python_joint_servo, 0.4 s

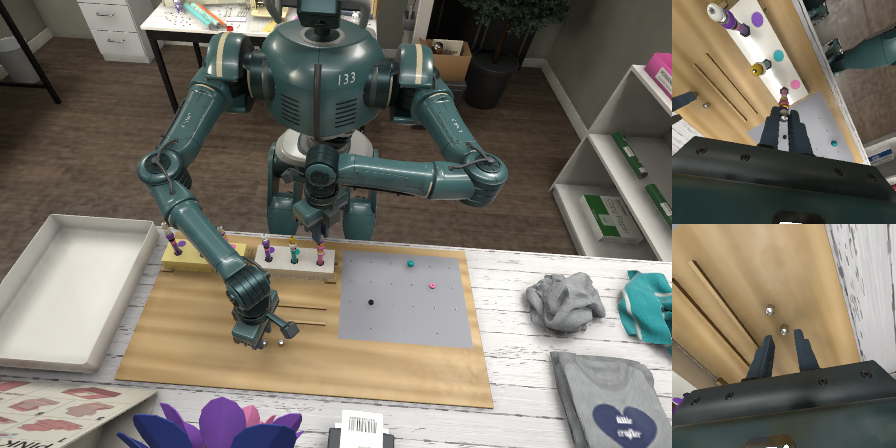R joints 79 15 -91 62 -98 82 -27, 562 -81 854, 0 0 -100, 97 -25 0, 28. L joints 87 22 -85 113 -91 94 -45, 360 27 967, 0 -1 -100, -70 71 -1, 13. Torso joints 392. Base. Camera 886 74 1647, -64 -2 -77, -6 100 3
right.servo_j([1.380, 0.255, -1.589, 1.082, -1.703, 1.426, -0.479])
right.gripper.move(0.028)
left.servo_j([1.513, 0.390, -1.484, 1.975, -1.591, 1.639, -0.780])
left.gripper.move(0.013)
torso.move(0.392)
base.move(0.000, 0.000, 0.000)

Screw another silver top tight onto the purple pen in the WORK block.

right.servo_j([1.379, 0.254, -1.590, 1.078, -1.704, 1.426, -0.481])
left.servo_j([1.517, 0.392, -1.499, 1.976, -1.597, 1.627, -1.759])
left.gripper.move(0.008)
